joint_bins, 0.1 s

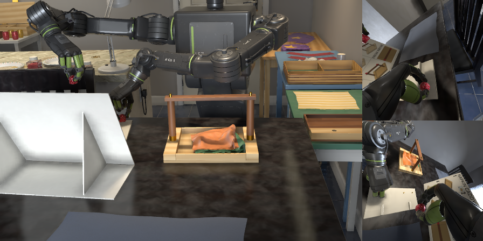R joints 113 74 -97 85 126 -83 -54, 449 -381 1126, 0 1 -100, 37 93 1, 16, tips 15 30 124, 24 59 125, 5 63 125, -10 43 56, -22 42 51. L joints 77 -20 -93 87 46 -70 59, 308 -289 946, 1 0 -100, -59 81 0, 17, tips 15 -32 124, 24 -63 125, 6 -64 125, -10 -41 57, -21 -40 52. Torso joints 447. Base. Camera 1694 336 1482, -90 -26 -35, -27 96 -4

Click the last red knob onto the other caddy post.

128 128 128 129 128 128 129 2 128 128 128 128 128 128 128 128 128 128 128 128 128 128 128 137 130 134 133 136 124 128 5 128 128 128 128 128 128 128 128 128 128 127 127 128 128 128 128 128 128 128
